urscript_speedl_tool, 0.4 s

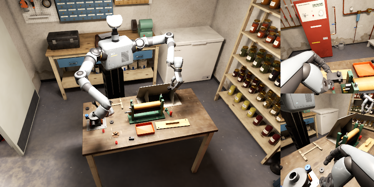R -262 1047 949, -45 83 32, 74 14 66, 19, tips 17 22 123, 26 71 125, 6 44 75, -13 40 66. L 279 987 1191, -42 90 -15, -47 -7 88, 5, tips 17 -30 123, 25 -59 125, 6 -45 63, -14 -43 56. Base. Camera 1288, 1 66 75, 100 -1 0

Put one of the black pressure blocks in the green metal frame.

speedl(in_tool([0.000, 0.000, 0.000, 0.00, 0.00, 0.00]), a=5) # right
rq_move(204) # right
set_thumb([0.000, 0.000, 0.000]) # right
set_index([0.000, 0.000, 0.000]) # right
set_middle([0.000, 0.000, 0.000]) # right
set_ring([0.000, 0.000, 0.000]) # right
speedl(in_tool([0.083, -0.020, 0.128, 0.02, 0.01, -0.02]), a=5) # left
rq_move(255) # left
set_thumb([0.000, 0.000, 0.000]) # left
set_index([0.000, 0.000, 0.000]) # left
set_middle([0.000, 0.000, 0.000]) # left
set_ring([0.000, 0.000, 0.000]) # left
set_base([0.000, 0.000, 0.000])
